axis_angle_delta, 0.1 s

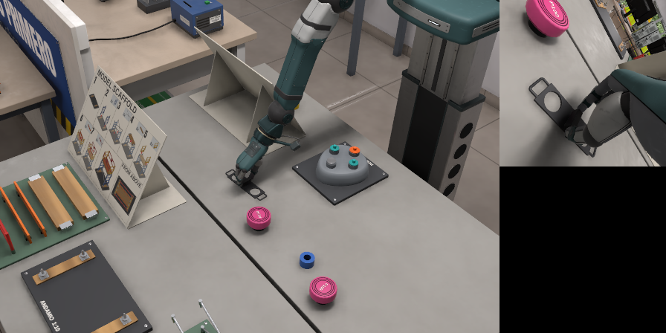R 662 -57 24, 3 -20 -98, 99 16 0, 18, tips 15 22 124, 15 67 126, 7 44 66. Base. Camera 1430 1074 1269, -43 -62 -66, -82 57 0

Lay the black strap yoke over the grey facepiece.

position: 0.0 0.0 0.0; rotation: 0.59 0.05 -0.81 8.7; gripper: 0.3; thumb: 0.0 0.6 -0.1; index: 0.1 -0.7 -0.1; middle: 0.0 0.0 0.1
base: 0.0 0.0 0.0
